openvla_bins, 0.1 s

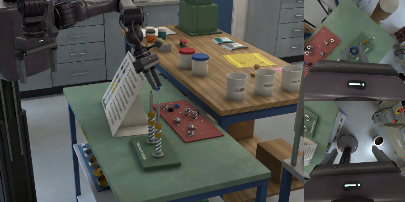R -342 -83 1331, 0 92 40, -58 33 -75, 110. L 19 -63 1733, 42 90 9, -55 33 -76, 26. Base. Camera 924, 0 -92 -40

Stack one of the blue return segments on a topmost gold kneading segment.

128 128 128 128 128 128 255 126 128 129 128 128 128 37 128 128 128
